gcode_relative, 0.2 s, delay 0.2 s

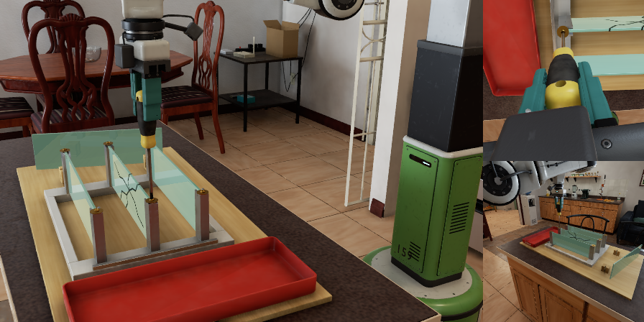R 869 237 304, 1 0 -100, 16 -99 0, 31. Base. Camera 1110 1123 551, -40 -85 -35, -90 43 1

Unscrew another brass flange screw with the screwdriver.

G91 G1 X0.0 Y-0.1 Z0.0 A-0.1 B-0.3 C23.9 S21.9
